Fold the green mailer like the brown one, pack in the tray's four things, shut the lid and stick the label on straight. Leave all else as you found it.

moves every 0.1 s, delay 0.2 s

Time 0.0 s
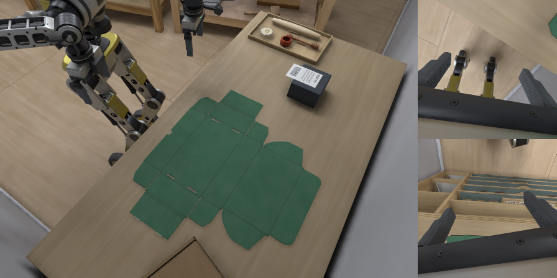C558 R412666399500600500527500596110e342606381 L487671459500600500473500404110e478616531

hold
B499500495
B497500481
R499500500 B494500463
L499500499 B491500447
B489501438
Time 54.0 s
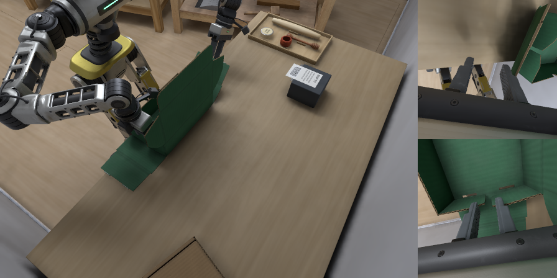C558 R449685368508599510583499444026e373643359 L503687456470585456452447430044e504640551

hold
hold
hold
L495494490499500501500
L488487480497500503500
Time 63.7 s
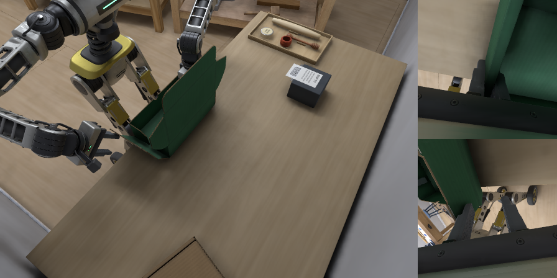C558 R430679358534580549453559435044e346640363 L486697425501600500445500416009e500628495

R521502527
R518508523
R514514519498500502500
R511518515495500504500
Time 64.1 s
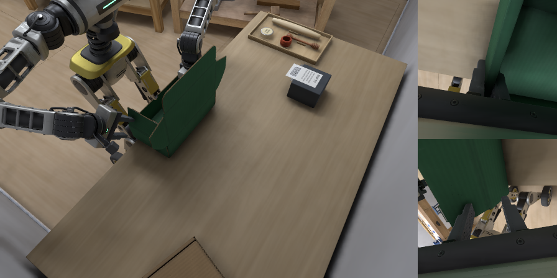C558 R439678371537577552455564437044e349641362 L486697425501600500445500416009e500628495

R508518509491500506500
R505515504490500507500
R503511502489500508500
R502509501489500508500e513495496
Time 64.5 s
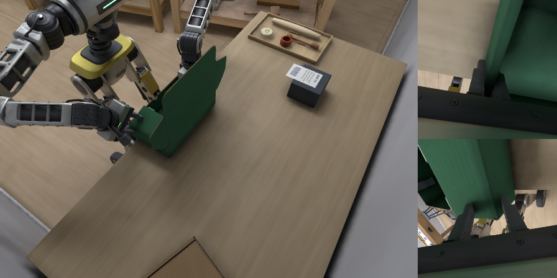C558 R443683376533582546452557433044e353642361 L486697425501600500445500416009e500628495

R501508500489500508500e513496497
R501508499490500508500
R501509500490500508500
R501510500489500508500
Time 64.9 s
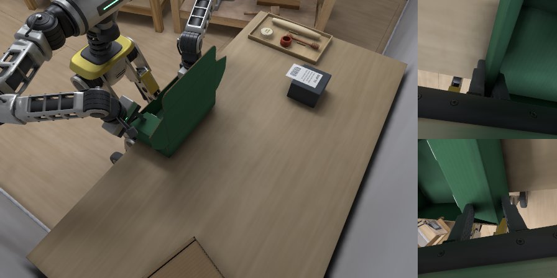C558 R443687377522592531447538425044e359641360 L486697425501600500445500416009e500629495

R501510499489500508500
R500511499489500509500
R500513499490500509500
R500514499490500508500
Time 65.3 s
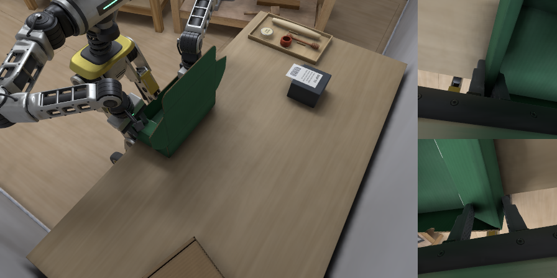C558 R444690377512598516443520420044e365641359 L486697425501600500445500416009e500629495

R498515496491500507500
R496513494493500506500
R496509495
hold
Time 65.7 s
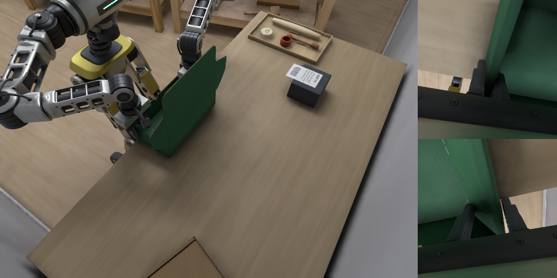C558 R443695377502600502442503418044e372642359 L486697425501600500445500416009e500629495

R500502498499500500500
R500501499
hold
R500501499500500501460
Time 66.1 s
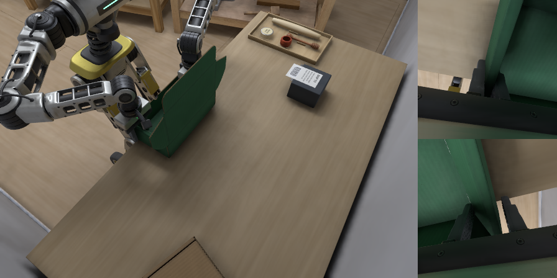C558 R443696376500600500442500418044e373642359 L486697425501600500445500416009e500629495

R500500498500500501460
R499499497500500500469
R499499496
R498499496
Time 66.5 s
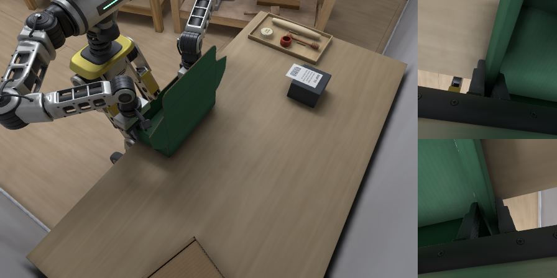C558 R442696376500600500442500418025e372642359 L486697425501600500445500416009e500629495

R498499496499502502500
R499499497
hold
hold
